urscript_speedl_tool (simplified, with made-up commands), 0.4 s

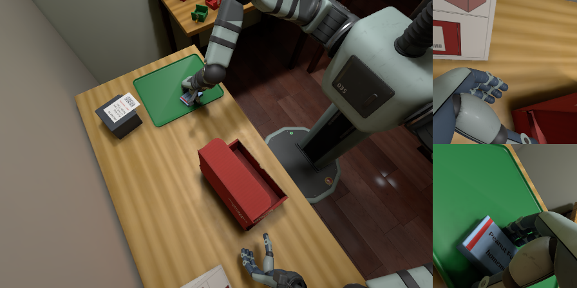R -120 742 531, 1 100 0, -71 1 71, 71, tips 13 -2 105, 18 81 106, 3 82 105, -10 82 102. L 87 644 -21, -15 47 87, 61 -65 46, 70, tips 12 2 104, 18 -80 105, 3 -80 105, -11 -81 102. Base. Camera 759, -2 92 39, 100 3 0

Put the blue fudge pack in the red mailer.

right: speedl(in_tool([0.000, 0.000, 0.000, 0.00, 0.00, 0.02]), a=5)
right: rq_move(78)
right: set_thumb([0.000, 0.020, 0.000])
right: set_index([0.000, -0.022, -0.001])
right: set_middle([0.002, -0.028, 0.000])
right: set_ring([0.000, -0.028, 0.000])
left: speedl(in_tool([0.000, 0.000, 0.000, 0.00, 0.00, 0.00]), a=5)
left: rq_move(36)
left: set_thumb([0.000, 0.000, 0.000])
left: set_index([0.000, 0.000, 0.000])
left: set_middle([0.000, 0.000, 0.000])
left: set_ring([0.000, 0.000, 0.000])
set_base([0.000, 0.000, 0.000])
